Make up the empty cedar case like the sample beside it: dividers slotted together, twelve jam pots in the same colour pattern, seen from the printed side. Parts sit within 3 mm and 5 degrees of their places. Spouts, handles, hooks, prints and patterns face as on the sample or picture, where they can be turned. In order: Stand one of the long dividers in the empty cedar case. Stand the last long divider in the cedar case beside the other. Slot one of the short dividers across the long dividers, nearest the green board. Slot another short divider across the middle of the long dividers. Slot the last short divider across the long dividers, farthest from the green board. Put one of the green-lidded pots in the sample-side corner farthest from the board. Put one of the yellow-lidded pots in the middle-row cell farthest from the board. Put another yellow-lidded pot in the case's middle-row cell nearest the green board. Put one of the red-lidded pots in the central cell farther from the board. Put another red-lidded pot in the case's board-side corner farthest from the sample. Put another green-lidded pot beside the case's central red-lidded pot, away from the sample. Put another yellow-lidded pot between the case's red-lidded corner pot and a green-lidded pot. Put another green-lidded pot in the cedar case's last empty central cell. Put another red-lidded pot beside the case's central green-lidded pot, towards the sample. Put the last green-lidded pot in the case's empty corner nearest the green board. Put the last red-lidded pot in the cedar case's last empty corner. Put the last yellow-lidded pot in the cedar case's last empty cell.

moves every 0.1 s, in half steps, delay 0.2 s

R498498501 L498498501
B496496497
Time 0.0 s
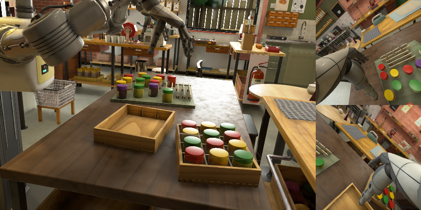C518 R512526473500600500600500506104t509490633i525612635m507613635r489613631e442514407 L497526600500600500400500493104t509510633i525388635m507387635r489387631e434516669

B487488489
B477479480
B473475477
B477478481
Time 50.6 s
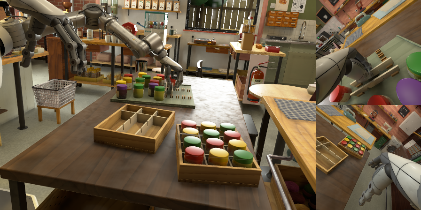C518 R448526391500600500598500480104t509490633i525612635m506613635r489613631e364514346 L524579564501600500400501507000t517457634i525442636m507441635r489456568e420505603

L496440495500504500500t502478491r500499497e496474493
L494430487500510500500t502478491r500499497e494472493
L488436474500522500500t502478491r500499497e498476492
L485454456498532499500t502478491
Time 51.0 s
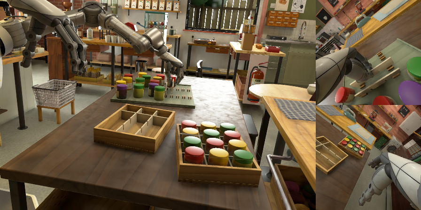C518 R448526391500600500598500480104t509490633i525612635m506613635r489613631e364514346 L524572564501600500400501508000t517457634i526442635m506442634r489456564e418501603

L480474441498536499500t502478491r500499498
L474490426498538501500t502478491r499498499
L470496413500538500500t502478491
L470498405498538501500t501478491e519502473
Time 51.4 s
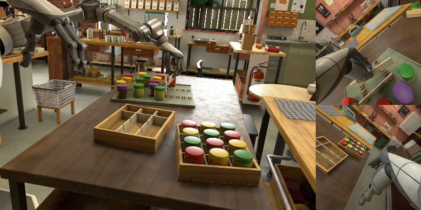C518 R448526391500600500598500480104t509490633i525612635m506613635r489613631e364514346 L521562555502600499404502528000t517457634i526442635m506442635r489455561e417497603

L469498403498540501500t501478491e522502468
L468496401498540501500t501478491e527504463
L467498403498538501500t501478491e527508463
L467498403498538501500t501478491e528512460
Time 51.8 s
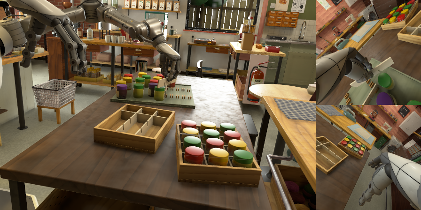C518 R448526391500600500598500480104t509490633i525612635m506613635r489613631e364514346 L516562535502600498416502555000t517457634i526442635m506442634r488453560e421497599

L467498403498538501500t501478491i497512495e531516455
L468498405498538501500t501478491e532520453
L468500405496538501500t501478491e533522449
L470498405496540501500t501478491e533524442
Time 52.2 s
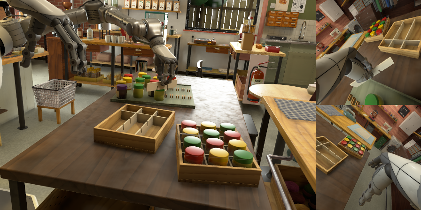C518 R448526391500600500598500480104t509490633i525612635m506613635r489613631e364514346 L509562514501600497435503576000t517457634i526442635m506442635r488453560e426499591

L469498403498540501500t501478491e533526436
L467498403498538501500t501478491e534530431
L467498403498538501500t501478491e530528426
L468498405498538501500t501478491e528528419
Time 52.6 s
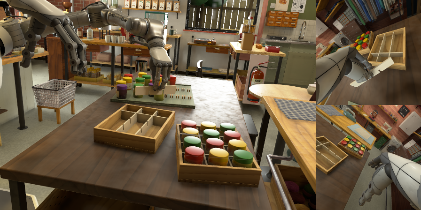C518 R448526391500600500598500480104t509490633i525612635m506613635r489613631e364514346 L504562493499600496460504592000t517457634i527442635m506442635r488453560e432503580

L468498405498538501500t501478491e527526408
L470500407498538501500t501478491
L471504410498538501500t500478491
L473512424498538501500t500478491i496512495
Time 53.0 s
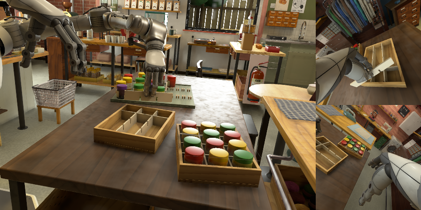C518 R448526391500600500598500480104t509490633i525612635m506613635r489613631e364514346 L497562472497600495488504599000t517457634i527442635m506442635r488453560e438507564

L478518440499538502500t500478491
L485518456498532501500t500478491
L490516472500524500500t500478491
L492508488500514500500t500478491
